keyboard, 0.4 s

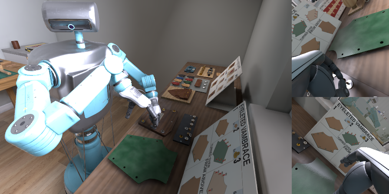R -15 366 473, 0 100 0, 90 -1 -43, 96, tips 15 -12 123, 21 106 124, 4 106 125. L 46 528 657, 0 100 0, -41 0 91, 0, tips 18 -36 106, 19 -54 108, 7 -44 66. Base. Camera 569, 1 49 87, 100 -1 0

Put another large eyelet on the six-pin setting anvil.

L> a1 f3 thumb -1 2 2 index 0 -1 0 middle 0 0 1
